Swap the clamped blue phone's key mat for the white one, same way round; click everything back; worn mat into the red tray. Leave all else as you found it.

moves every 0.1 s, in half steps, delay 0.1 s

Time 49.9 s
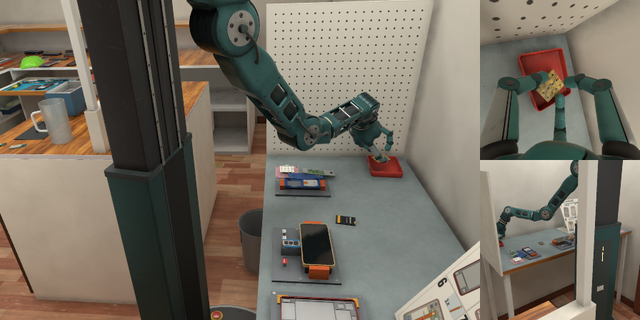C528 R618639528566574515555466424034t500470652i514508647m473515652e534590467

R520510507
R504508501
hold
hold
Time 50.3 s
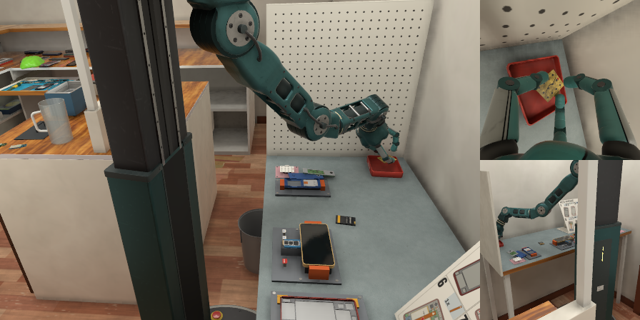C528 R622641529565574517557466425034t500470652i514508647m473515652e541584469

hold
R504520501500492502500
R507534502499484504500
R507530502501488504500
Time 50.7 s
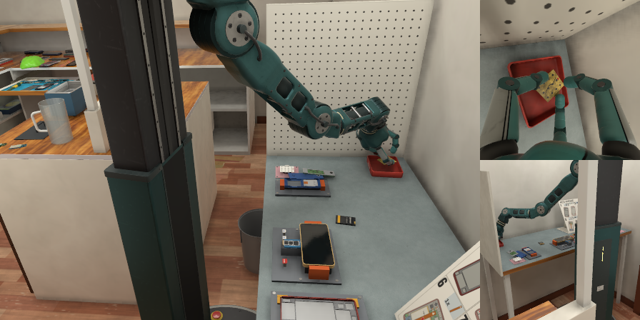C528 R623645530563575521562467429034t500470652i514508647m473515652e543582470

R502520501
R500512500
R498508500
Rt500507497i504502502m510494496
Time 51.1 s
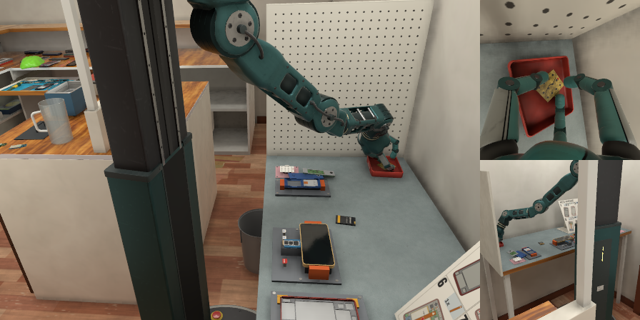C528 R623648530562575522564468430034t500470652i514508647m473515652e546579471

Rt500500499i511507504m502499499
Rt500496500i516509505m497502500
Rt500495500m495503500
Rt500496501
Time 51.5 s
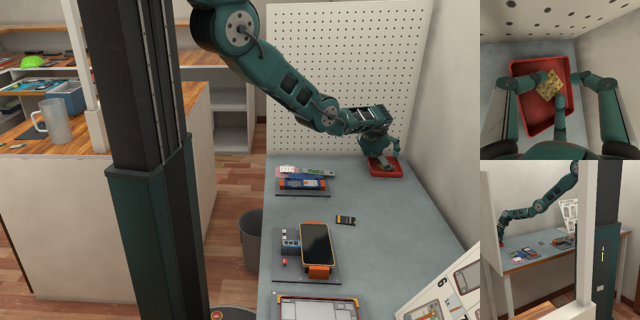C528 R623648530562575522564468430045t500467652i525515652m473516652e546579471

hold
Rm499500500
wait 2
R500492500
R500482500
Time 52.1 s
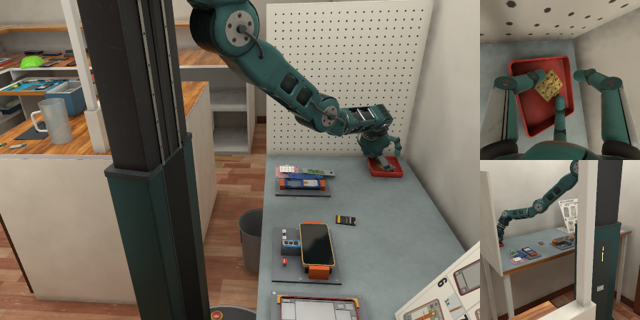C528 R623648530562575522564468430054t500464653i530517652m469518652e546579471

R500474498
R496470499
R481470499498502500500
R461476499498506500500
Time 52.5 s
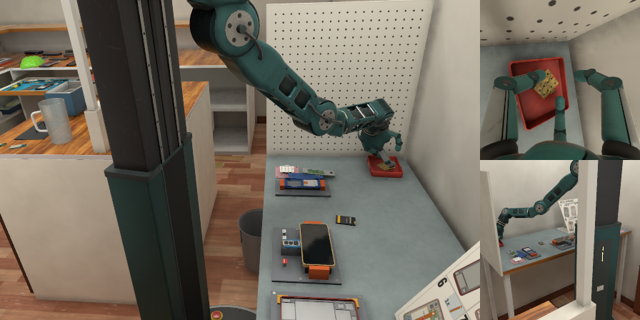C528 R623643530562575522564468430054t500464653i530517652m469518652e544582469

R432488498500510502500
R411496497500514502500
R400500496499514502500
R398500496499514502500
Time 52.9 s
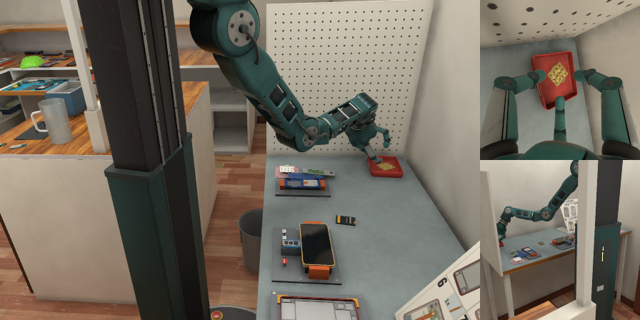C528 R609639530562576518559469426054t500464653i530517652m469518652e531592466

R401500498499514502500
R401500498499514502500
R403500497500514502500
R401500498500514502500
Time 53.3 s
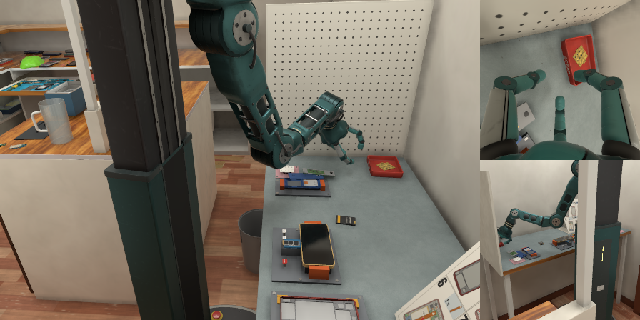C528 R587639529562577510551469420054t500464653i530517652m469518652e515601461

R400500496499514502500
R400500496499514502500
R401502498499514502500
R401502498499514502500
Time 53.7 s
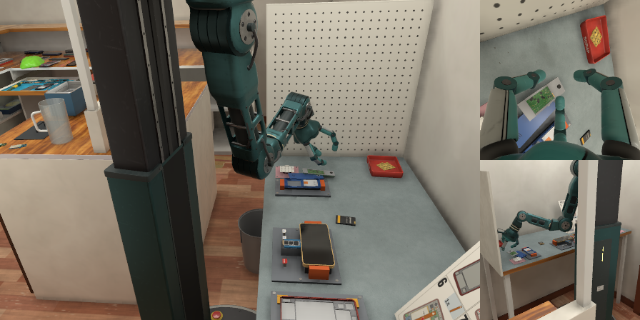C528 R565639528562578504543470415054t500464653i530517652m469518652e504605456

R403500497499514502500
R409502498499514502500
R432510498499510502500
R458518498500508502500
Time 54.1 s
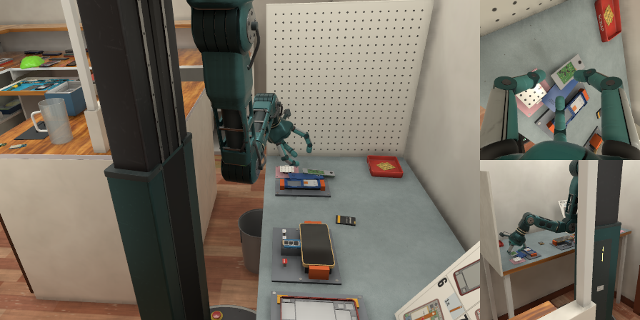C528 R543639528561579496534470411054t500464653i530517652m469518652e497606453

R481518499
R496512499
hold
R500502500
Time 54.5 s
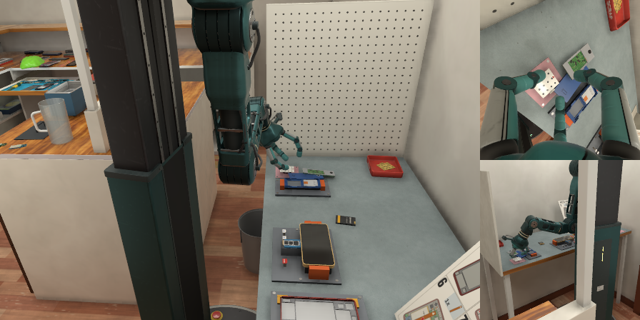C528 R537643527560580494531470410054t500464653i530517652m469518652e495606452

hold
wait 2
R500508502
R500516506500502500500
R499516504
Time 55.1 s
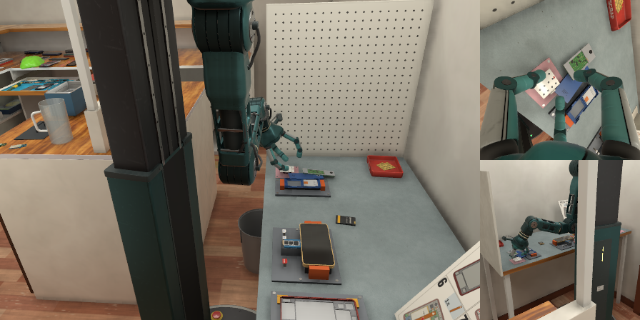C528 R537644528560580494531470410054t500464653i530517652m469518652e495606452

R499512502
R500510500
R500506500500500500500
hold
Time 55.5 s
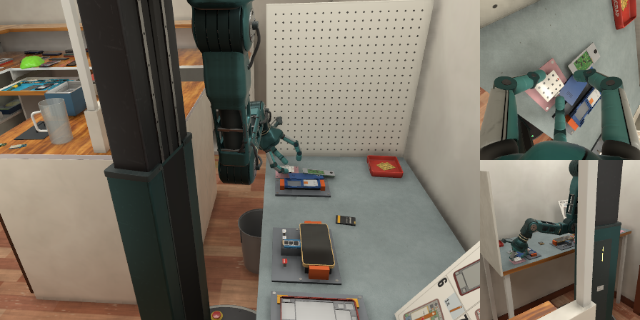C528 R537647528560580494530470410054t500464653i530517652m469518652e495606452

hold
R500500500t500503500i498499500m502499500
Rt500509500i493496500m507496500
Rt500506500i499499500m504497500
Rt500505498i494496498m506497498
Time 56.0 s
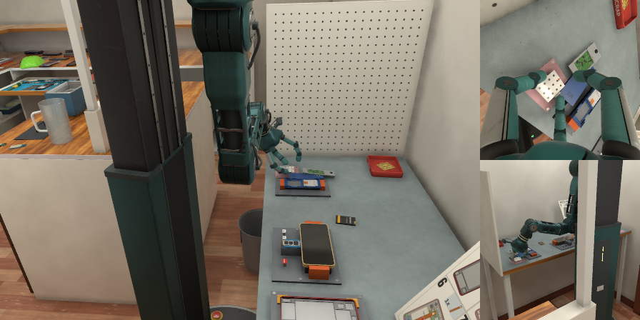C528 R537647528560580494530470410049t500468653i528516652m471517652e495606452

Rt500508497i489494496m511494496
Rt500511496i486492495m514492495
Rm514492495
hold
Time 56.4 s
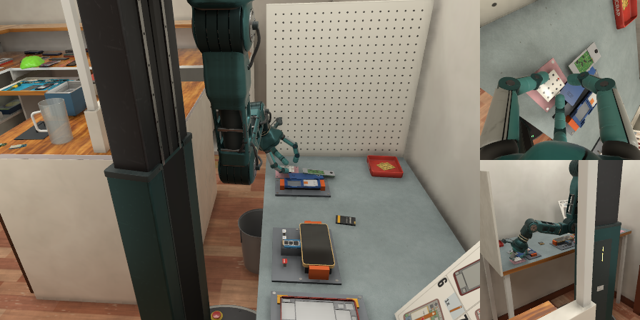C528 R537647528560580494530470410037t500470652i517510649m473516652e495606452

hold
R500492500
R501484498
R501472489
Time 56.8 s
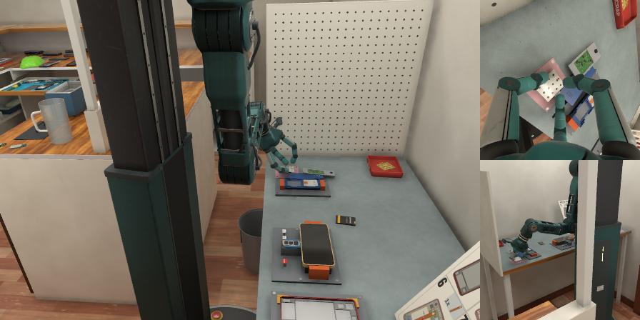C528 R537647528560580494530470410033t500470652i512507647m473516652e495606452

R503464472
R505472445
R509484419
R510494407
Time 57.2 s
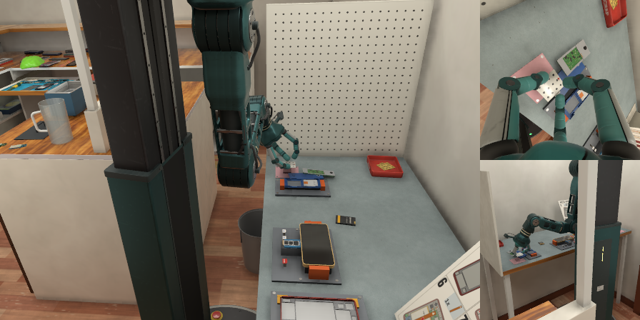C528 R538640519560580494531470410033t500470652i512507647m473516652e494608443

R508500409500498500500
R506506433
R504514458
R503514481
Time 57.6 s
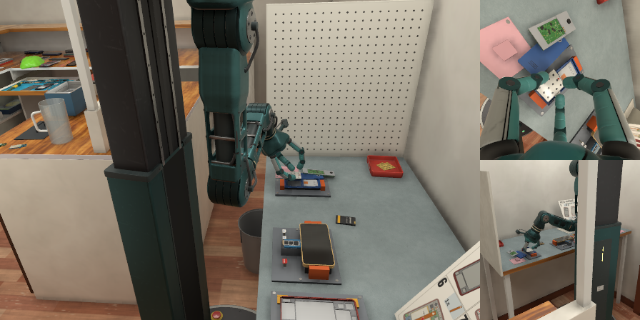C528 R539640502560580495532471410033t500470652i512507647m473516652e489608429

R501510496
R500506500
R500502500
hold
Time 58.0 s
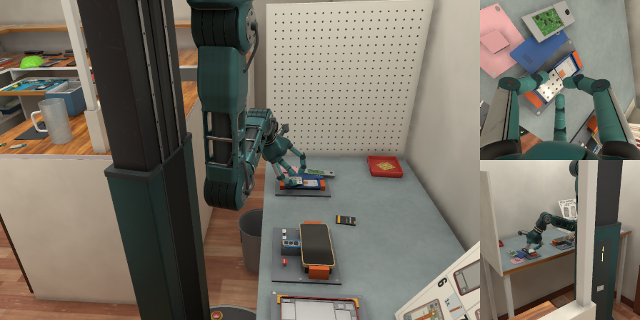C528 R540642501560580495532470410033t500470652i512507647m473516652e489608428

hold
R500502500500502500500
R500504500
R500506500500502500500
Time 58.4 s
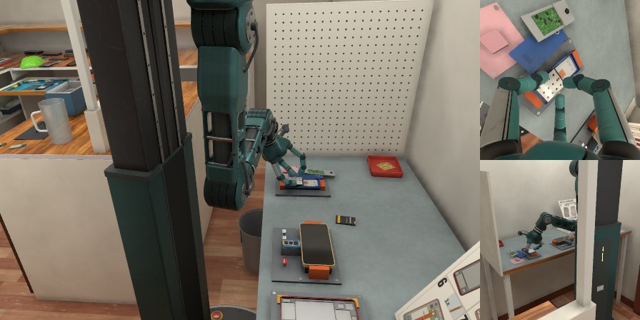C528 R540643501560580494531470410033t500470652i512507647m473516652e489608428

R500508498
R500508498
R500508500
hold
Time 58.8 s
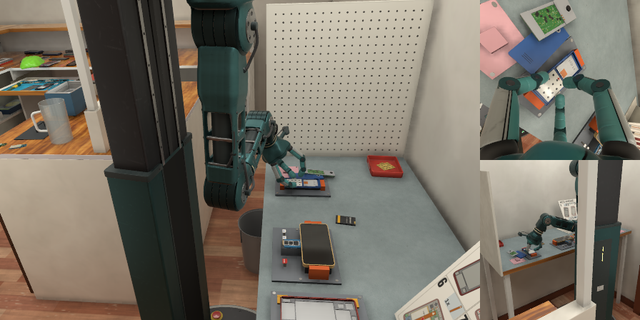C528 R540644501560580494530470409033t500470652i512507647m473516652e489607427

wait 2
Rt500509497i502501501m513493495
Rt500504498i508505503m506496497
Rt500497500i516509505m499500500
Rt500495500i516509504m496502500
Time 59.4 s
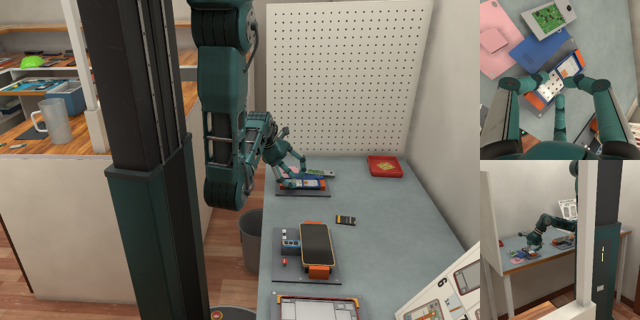C528 R540645501560580494530470409037t500470652i516509649m473516652e489607427

Rt500494500
Rt500495501
hold
Rt500500501
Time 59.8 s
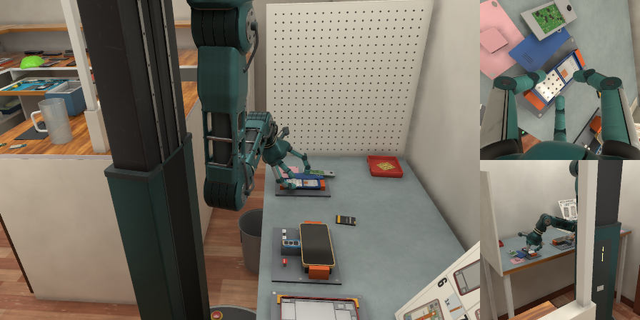C528 R540645501560580494530470409054t500464653i530517652m469518652e489607427

Rt500501500
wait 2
R500490500
R502482501
R515478513
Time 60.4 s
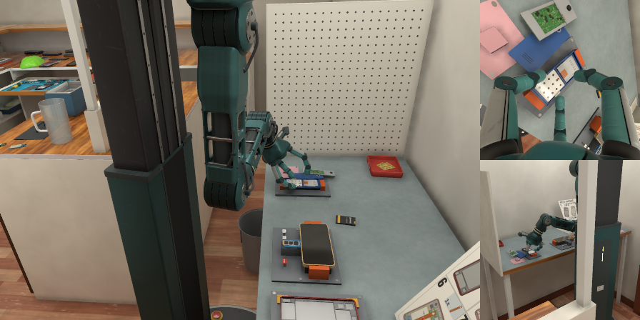C528 R540643501560580494530470409053t500465653i530517652m469518652e489608428

R531480527
R553488547
R571496563500498498500
R578502567
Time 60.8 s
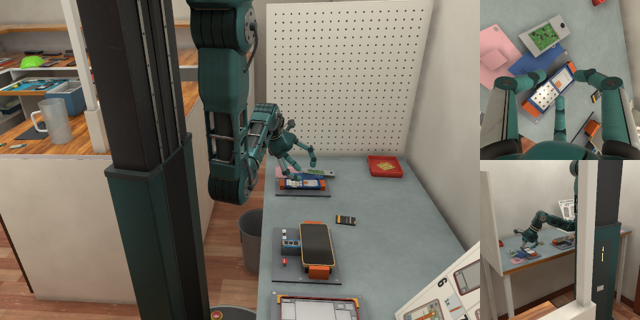C528 R546640506560580494530470409053t500465653i530517652m469518652e492608436

R573506562
R552516545
R529526524500498498500
R511522510
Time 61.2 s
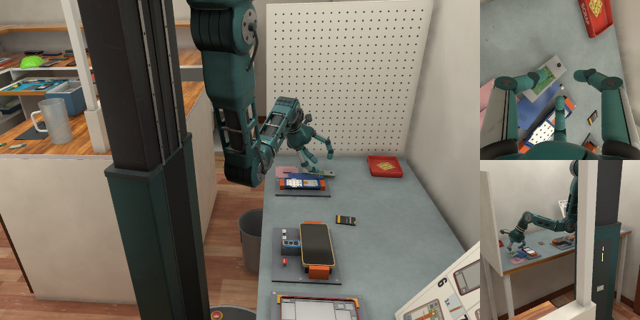C528 R563643520561579494531469410054t500465653i530517652m469518652e501606452

R502512501
hold
hold
hold
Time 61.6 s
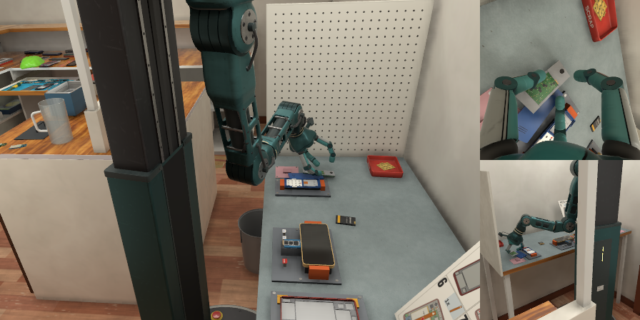C528 R563645520561579494531469410054t500465653i530517652m469518652e501606452

hold
R498500500
hold
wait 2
R501500504493502506500
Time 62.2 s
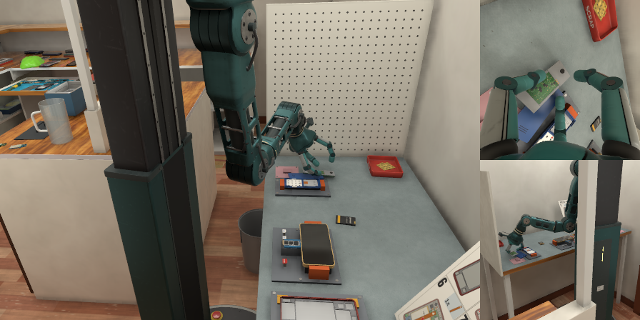C528 R563645520561579494531469410054t500465653i530517652m469518652e501606452

R502500510486504510500
R505502511483504513500
R502504510484502512500
R501502504491502506500
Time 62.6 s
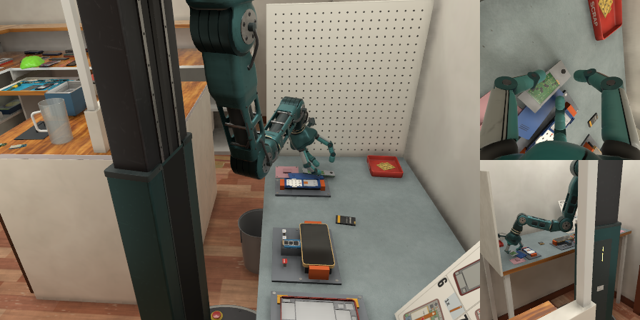C528 R564646522556582486531463412054t500465653i530517652m469518652e504604458

hold
hold
hold
hold
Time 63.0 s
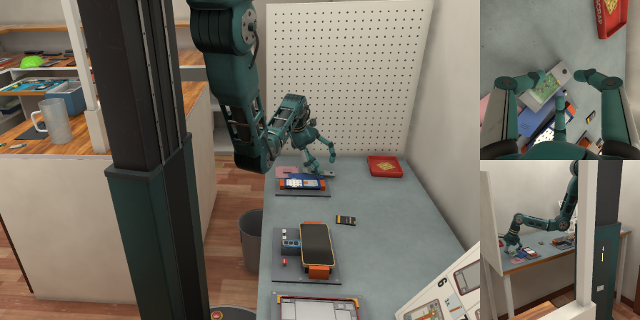C528 R564646522554583482532461414054t500465653i530517652m469518652e506603461

R500506502
R500508500
R500508498
R500508498
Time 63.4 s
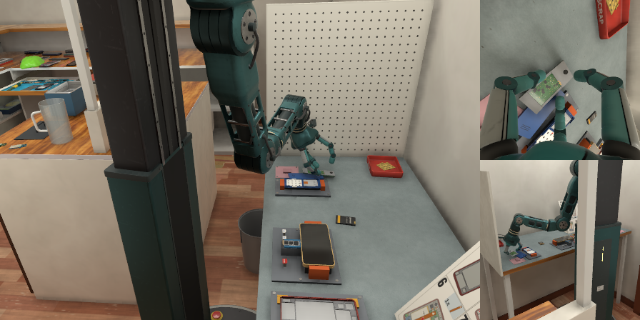C528 R564647522554583482532461414054t500465653i530517652m469518652e506603461

hold
hold
hold
Rt500506500i496497500m505497500
Rt500512500i491495500m509495500
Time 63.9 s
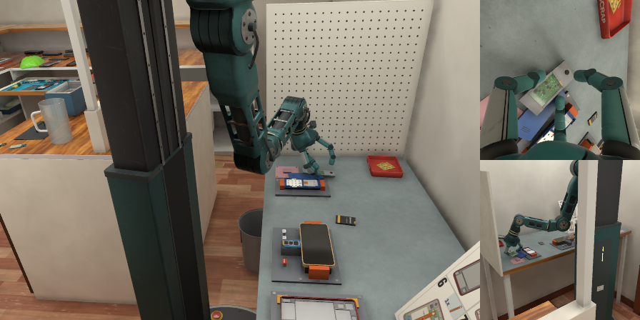C528 R564648522554583482532461413054t500465653i530517652m469518652e506603460

Rt500512500i490494500m510494500
Rt500503499i497498499m503498499
Rt500507497i492496497m509495497
R500502500t500513494i487493493m516491492
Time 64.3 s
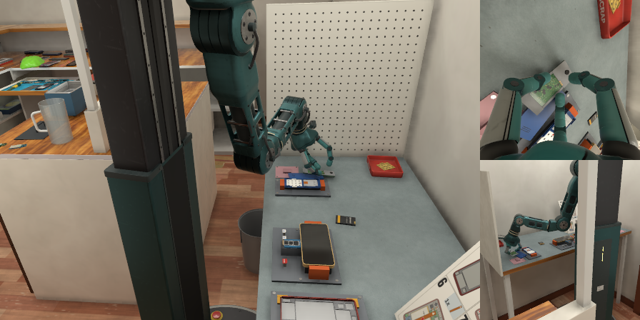C528 R564648522554583482532461413037t500473653i521512652m475514653e506603460

Rt500515494i485491493m519489491
Ri490494495
Ri496498498
hold
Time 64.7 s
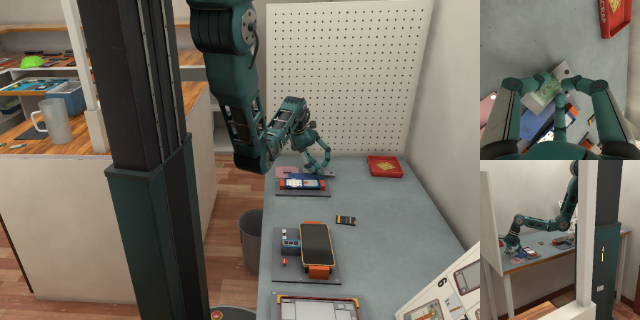C528 R564648522554583482532461413026t500473653i507504645m475514653e506603460

hold
R500492500
R500482498
R494466491502500500500
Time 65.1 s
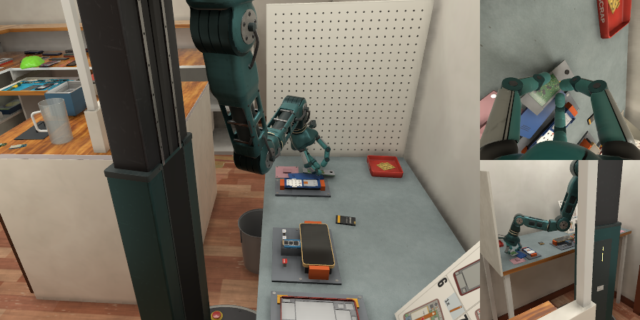C528 R563646522554583482532461414025t500473653i507504645m475514653e506603460

R485456479505498497500
R464462455509498494500
R447474435510498491500
R440488422510498491500
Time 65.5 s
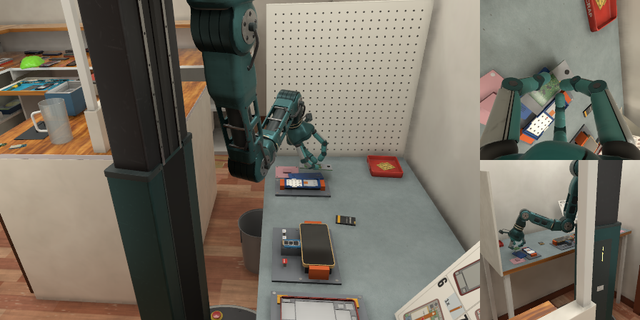C528 R558639515556582487532464412025t500473653i507504645m475514653e502605454

R442498424508500492500
R456512441507500494500
R472520464505500497500
R488518484503500497500
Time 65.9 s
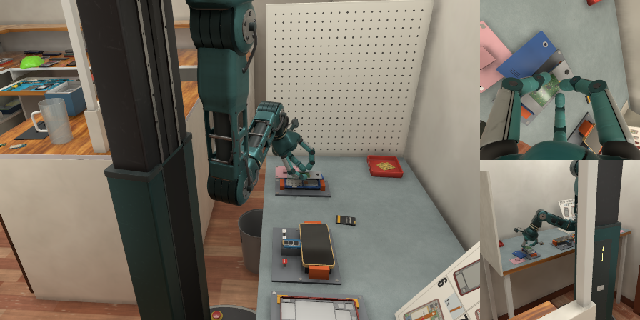C528 R547639501561579493531469410025t500473653i507504645m475514653e491608434

R497512497
R500506500
hold
hold
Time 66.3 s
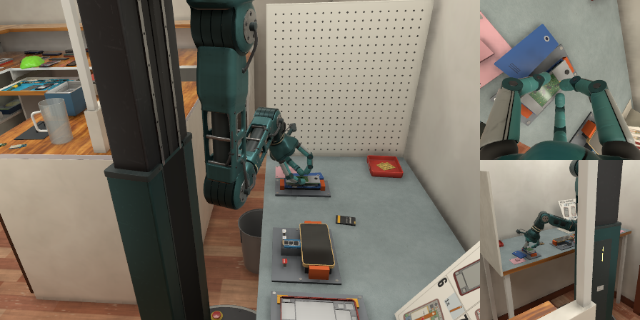C528 R546641500561579494530469410025t500473653i507504645m475514653e489608430

R502504500500500502500
R502506500502500501500
R502506500
R500508498
R498510499
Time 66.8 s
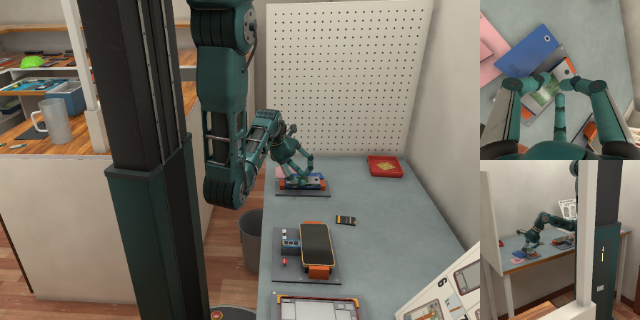C528 R546643500561579495531471409025t500473653i507504645m475514653e489608429

R500510500
R500512500500500502500
R500514500
R500518500
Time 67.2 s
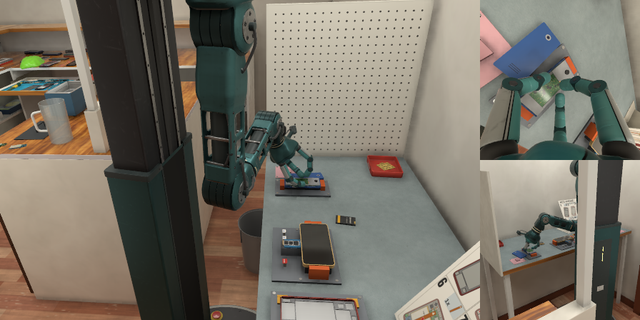C528 R546644500561579496531471409025t500473653i507504645m475514653e488607429

R500520500
hold
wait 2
R500512500t500513495i502501502m517490493
R500506500t500508497i508505504m510494496
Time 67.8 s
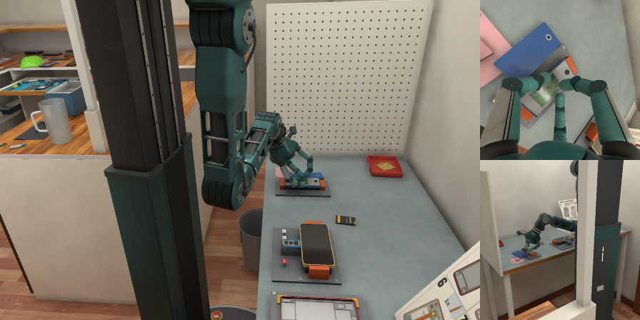C528 R546644500561579496531471409026t500473653i507504645m475514652e488608429

Rt500496500i519511507m498501500
R500506500t500492500i521512506m494503500
Rt500490500m493504500
Rt500490501m493504501
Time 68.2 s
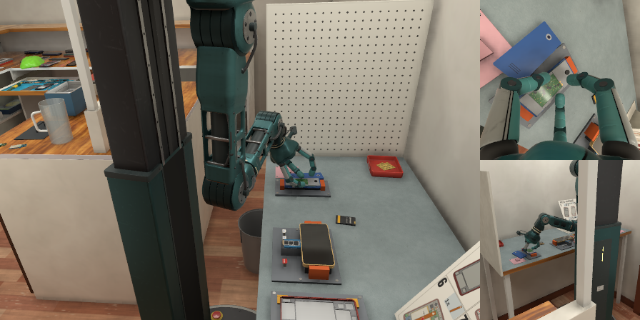C528 R546644500561579495531471409039t500472652i522513651m475515652e488608429

Rt500495500m492504501
Rt500501500m492505502
Rt500502500m492505502
Rm491505502
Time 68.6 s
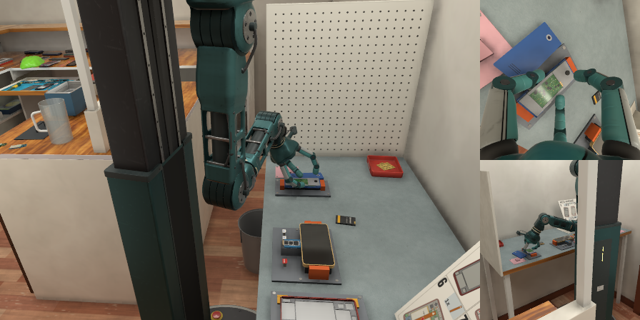C528 R546644500561579495531471409052t500464652i530517652m472516651e488608429

hold
Rm496502501
R500498500m503498500
R500490500
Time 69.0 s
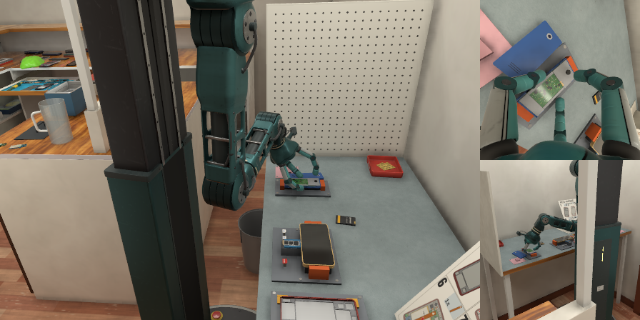C528 R546644500560580495531471409056t500465652i530517652m466520653e488608429

R501482498t500503500i498499500m502499500
R509478485501502504500t500508500i496498500m506497500
R519476470502506508500t500505500m510494500
R534484446501508514500t500505500i496498500m506496500
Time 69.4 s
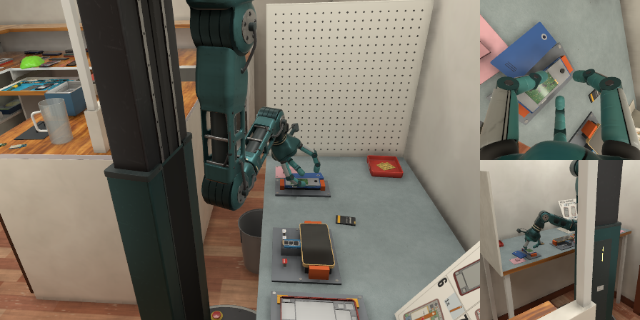C528 R547641498559581495530472409048t500470653i528516652m470517653e488608429

R544494427502510518500t500504500i496498500m505497499
R550500418503510520500i496498500m503498499
R549500416503510520500t500502499i497498499m505497498
R550498418501510520500t500507498i492495497m510494497
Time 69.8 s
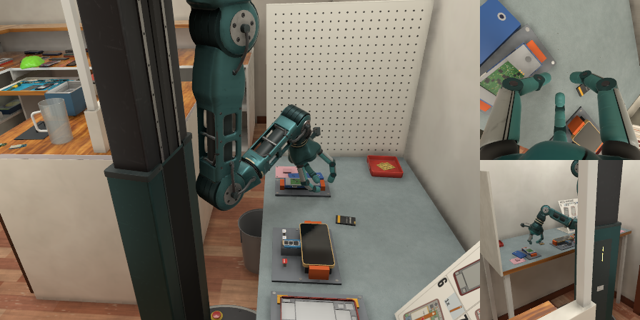C528 R556640481546588494528479406036t500474652i523514652m477513652e485608430

R552498417501512520500t500502500i498499500m501499500
R550500418501512520500t500504499i495497499m504498499
R547502422500510518500t500496501i503502502m495503502
R537506439500510516500t500497501
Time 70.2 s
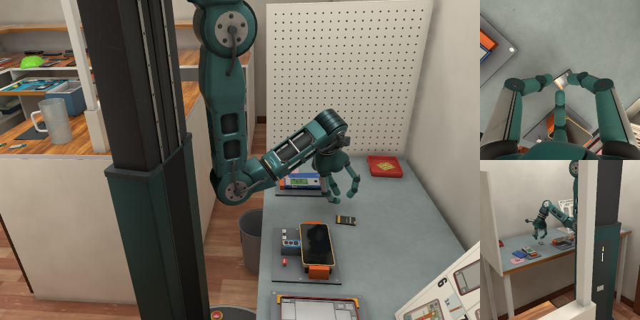C528 R566639463532595493523485404026t500478651i519511651m482510651e491608436

R523508459501508512500
R512510481
R503510495
hold
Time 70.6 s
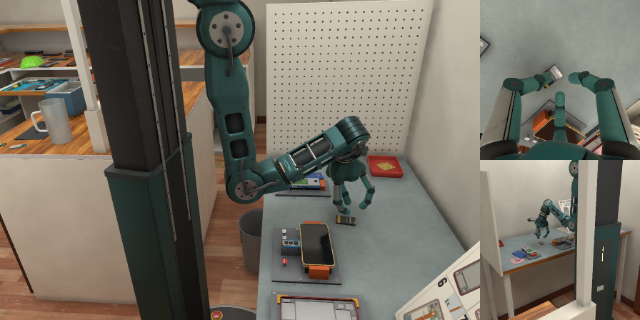C528 R571641456525597493520488403034t500475653i522513653m478513652e499608437

R499502502498500500500
R500500500
hold
hold
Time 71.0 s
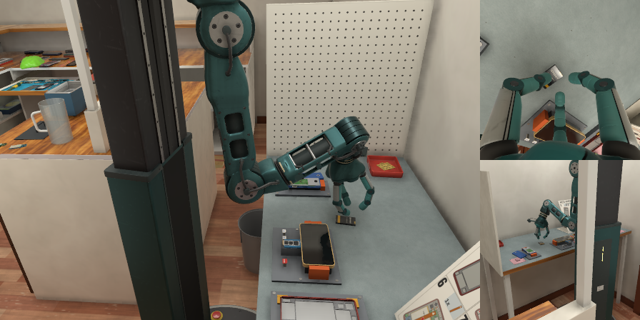C528 R570642456524597492520487403034t500475653i522513653m478513652e499608437

hold
R501502504500496500500
R501504506500492500500
R501502504500494500500
hold
